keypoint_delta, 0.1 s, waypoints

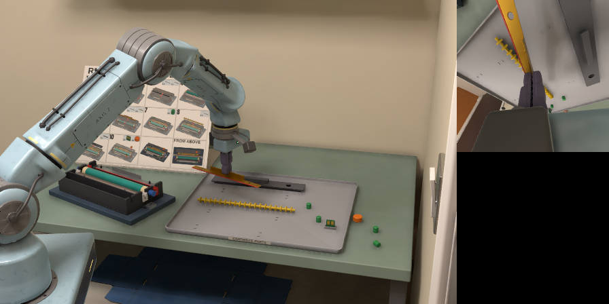R -17 657 1526, 1 100 0, 62 -1 79, 1. Base. Camera 1529, -1 37 93, 100 2 0

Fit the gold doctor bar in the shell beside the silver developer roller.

R485495500498500505496500495 B500500500
